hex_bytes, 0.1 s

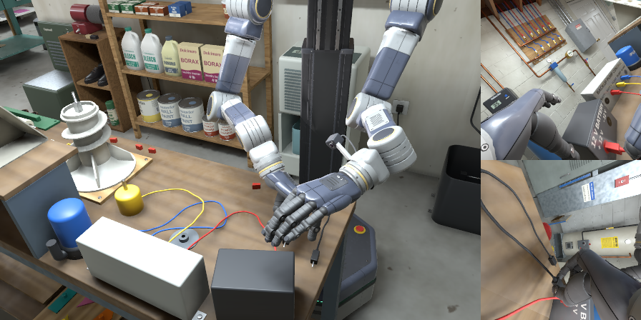R 64 619 590, -21 82 -53, 93 0 -37, 4, tips 15 32 124, 16 58 125, 7 44 65, -10 41 58, -21 41 52. L 56 503 478, -49 83 -28, 72 56 40, 96, tips 15 12 123, 21 -102 125, 4 -107 125, -13 -107 122, -28 -104 102. Base. Camera 675, -4 57 82, 100 7 0

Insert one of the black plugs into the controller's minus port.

7907917F581C80580FFFF800800800800800800800800800800800800800800800800800800800800800000800800800800800800800800800800800800800800800800800800
